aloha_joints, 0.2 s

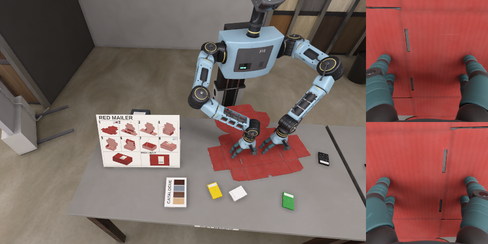R joints 71 29 -100 89 73 -71 155, 454 -100 14, 0 0 -100, -1 -100 0, 112, tips 19 -67 131, 19 68 130, -19 68 130, -19 -67 131. L joints 99 11 -139 87 105 -44 156, 455 83 14, 1 0 -100, 0 -100 0, 112, tips 19 67 131, 19 -66 131, -19 -66 131, -19 67 131. Torso joints 786. Base. Camera 1003 -533 986, -65 10 -75, 17 99 -1
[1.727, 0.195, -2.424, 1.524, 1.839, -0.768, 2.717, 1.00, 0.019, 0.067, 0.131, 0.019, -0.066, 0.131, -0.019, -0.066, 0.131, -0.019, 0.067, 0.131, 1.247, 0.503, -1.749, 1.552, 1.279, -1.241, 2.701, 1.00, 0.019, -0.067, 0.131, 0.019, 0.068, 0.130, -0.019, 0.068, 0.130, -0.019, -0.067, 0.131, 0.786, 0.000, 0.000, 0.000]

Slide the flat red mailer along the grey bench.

[1.763, 0.279, -2.340, 1.587, 1.808, -0.867, 2.714, 1.00, 0.019, 0.063, 0.133, 0.019, -0.065, 0.132, -0.019, -0.065, 0.132, -0.019, 0.062, 0.132, 1.297, 0.532, -1.722, 1.619, 1.311, -1.297, 2.718, 0.99, 0.019, -0.066, 0.131, 0.019, 0.060, 0.133, -0.019, 0.059, 0.133, -0.019, -0.068, 0.131, 0.786, 0.000, 0.000, 0.001]
